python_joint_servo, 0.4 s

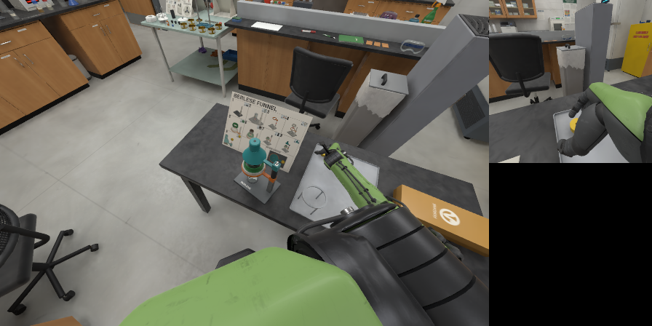R joints -3 46 70 -35 111, 483 -600 76, 60 1 -80, 12 -99 8, 28, tips 16 17 124, 16 76 125, 6 43 73, -10 40 65. Torso joints 767. Base. Camera 117 -26 751, 53 -20 -83, -35 -94 0
arm.servo_j([-0.046, 0.801, 1.230, -0.612, 1.930])
arm.gripper.move(0.028)
arm.move_thumb(0.016, 0.017, 0.124)
arm.move_index(0.016, 0.076, 0.125)
arm.move_middle(0.006, 0.043, 0.073)
arm.move_ring(-0.010, 0.040, 0.065)
torso.move(0.767)
base.move(0.000, 0.000, 0.000)

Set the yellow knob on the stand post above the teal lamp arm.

arm.servo_j([0.045, 0.782, 0.958, -0.376, 2.054])
arm.gripper.move(0.035)
arm.move_thumb(0.015, 0.013, 0.124)
arm.move_index(0.015, 0.081, 0.125)
